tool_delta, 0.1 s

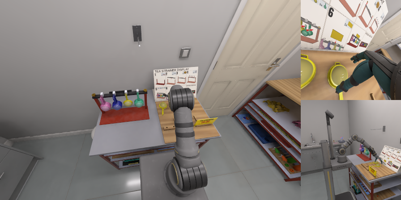R 224 668 585, 0 100 0, 70 0 72, 81, tips 13 -8 104, 18 88 105, 3 88 105. Base. Head -8 47. Camera 1554, 0 73 68, 100 0 0

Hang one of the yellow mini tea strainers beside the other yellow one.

R501499512500500500499t500500500i500499500m500499500 B500500500
